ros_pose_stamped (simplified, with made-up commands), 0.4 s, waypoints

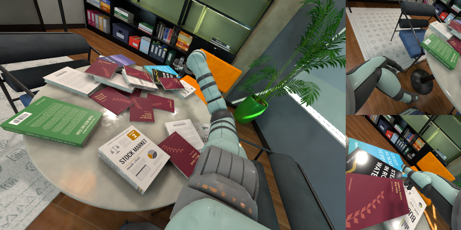R 447 -732 825, 13 0 -99, 35 -93 5, 0, tips 54 81 67, 19 68 88, 4 70 93. L 481 91 832, -39 -74 -55, -86 8 50, 41, tips 13 -3 104, 13 -76 105, 5 -36 62. Base. Head -61 33. Camera 241 -79 1151, 15 -74 -66, -81 -48 35
right_pose: {position: {x: 0.4469, y: -0.7319, z: 0.8254}, orientation: {x: 0.981, y: 0.182, z: 0.061, w: 0.013}}
right_gripper: {position: 0.0000}
right_thumb: {thumb_x: 0.0539, thumb_y: 0.0805, thumb_z: 0.0670}
right_index: {index_x: 0.0192, index_y: 0.0679, index_z: 0.0880}
right_middle: {middle_x: 0.0036, middle_y: 0.0705, middle_z: 0.0929}
left_pose: {position: {x: 0.4812, y: 0.0915, z: 0.8322}, orientation: {x: 0.670, y: -0.572, z: 0.104, w: 0.461}}
left_gripper: {position: 0.0407}
left_thumb: {thumb_x: 0.0129, thumb_y: -0.0027, thumb_z: 0.1042}
left_index: {index_x: 0.0128, index_y: -0.0759, index_z: 0.1049}
left_middle: {middle_x: 0.0054, middle_y: -0.0362, middle_z: 0.0620}
base: {forward: 0.0000, left: 0.0000, turn_left: 0.000}
head: {pan: -1.071, tilt: 0.576}

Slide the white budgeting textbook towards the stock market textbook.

right_pose: {position: {x: 0.4238, y: -0.8249, z: 0.8038}, orientation: {x: 0.997, y: 0.071, z: 0.017, w: 0.019}}
right_thumb: {thumb_x: 0.0537, thumb_y: 0.0810, thumb_z: 0.0671}
right_index: {index_x: 0.0192, index_y: 0.0680, index_z: 0.0883}
right_middle: {middle_x: 0.0036, middle_y: 0.0703, middle_z: 0.0928}
left_pose: {position: {x: 0.4811, y: 0.0915, z: 0.8322}, orientation: {x: 0.670, y: -0.572, z: 0.104, w: 0.462}}
left_thumb: {thumb_x: 0.0129, thumb_y: -0.0027, thumb_z: 0.1041}
left_index: {index_x: 0.0133, index_y: -0.0767, index_z: 0.1052}
left_middle: {middle_x: 0.0053, middle_y: -0.0361, middle_z: 0.0628}
base: {forward: -0.0001, left: 0.0001, turn_left: 0.000}
head: {pan: -1.069, tilt: 0.576}
